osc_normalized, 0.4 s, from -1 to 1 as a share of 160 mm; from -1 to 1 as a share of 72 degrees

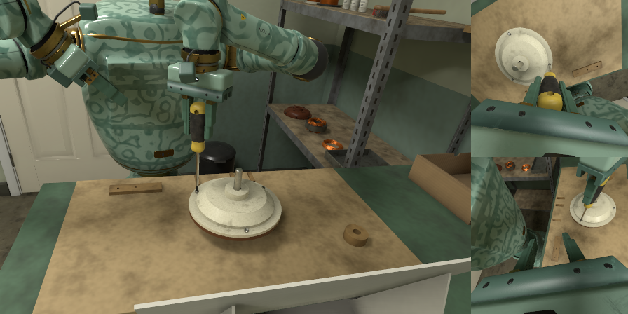R 350 -139 254, -11 69 -71, 99 16 0, 50. L 461 -2 210, 0 1 -100, -73 -69 -1, 33. Base. Camera 997 -196 471, -77 41 -48, 42 90 9

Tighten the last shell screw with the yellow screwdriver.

[0.000, 0.000, 0.000, 0.000, 0.000, 0.000, 0.08, -0.001, -0.009, -0.001, 0.001, 0.000, -0.705, 0.58, 0.000, 0.000, 0.000]
